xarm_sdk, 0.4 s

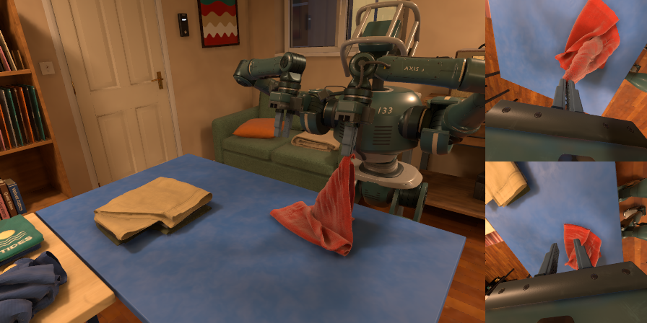R 389 -154 1029, 27 -2 -96, -95 14 -27, 30. L 435 76 1029, 30 1 -95, -95 1 -30, 4. Base. Camera 1146 369 1311, -68 -63 -37, -66 75 -6
right.set_servo_cartesian([388.7, -154.5, 1029.1, -164.5, 0.9, -97.9])
right.set_gripper_position(231)
left.set_servo_cartesian([435.4, 76.0, 1029.2, -162.3, 0.7, -90.3])
left.set_gripper_position(31)
base.move(0.0, 0.0, 0.0)

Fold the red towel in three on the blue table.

right.set_servo_cartesian([378.8, -135.7, 1014.7, -169.0, 1.9, -109.6])
right.set_gripper_position(309)
left.set_servo_cartesian([483.8, 84.2, 1011.9, -164.1, 1.3, -89.8])
left.set_gripper_position(46)
